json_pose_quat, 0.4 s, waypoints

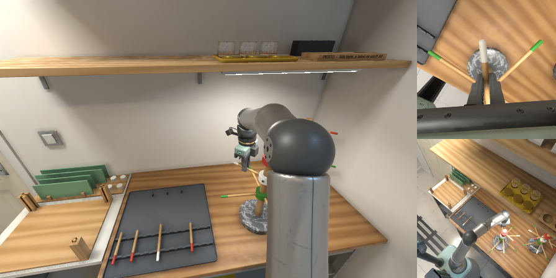R 555 -104 252, -6 -5 -100, 67 -74 0, 9. Base. Head -9 30. Camera 21 138 724, 85 -13 -51, -15 -99 0
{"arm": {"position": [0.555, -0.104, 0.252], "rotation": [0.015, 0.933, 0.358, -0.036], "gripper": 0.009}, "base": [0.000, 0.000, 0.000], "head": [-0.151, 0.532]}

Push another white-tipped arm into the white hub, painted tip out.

{"arm": {"position": [0.555, -0.110, 0.252], "rotation": [0.013, 0.938, 0.343, -0.042], "gripper": 0.000}}
